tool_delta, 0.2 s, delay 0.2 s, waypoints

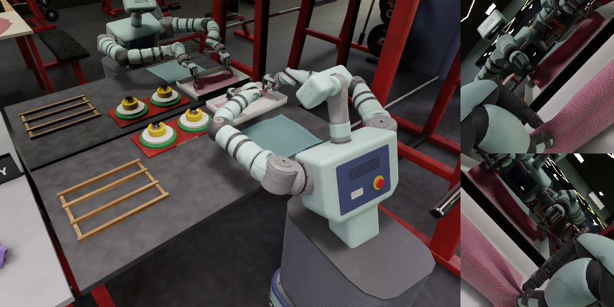R 166 781 1498, -25 91 32, -56 -41 73, 0, tips 13 28 105, 14 42 105, 5 38 53. L -10 781 1362, -24 91 32, 56 40 -72, 0, tips 13 -35 102, 14 -48 104, 5 -37 53. Base. Camera 840, -1 63 78, 100 1 0

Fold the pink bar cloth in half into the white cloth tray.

R500445513509500500500t507541475i508465473m500499501 L500552512491499500500t505469480i507532478m500500500 B500500500
